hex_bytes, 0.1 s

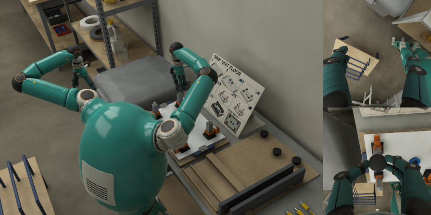R -8 1121 1524, -1 100 -1, 48 0 -88, 32, tips 0 -25 145, 12 24 146, -12 25 146. L -526 1083 1515, 0 100 0, 84 0 -54, 126, tips 0 75 145, 12 -74 147, -12 -74 147. Base. Camera 2158, -6 64 77, 100 9 0

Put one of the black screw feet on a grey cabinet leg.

80780080880B8127FEDC5800800800800800800800800800800800800800800800000800800800800800800800800800800800800
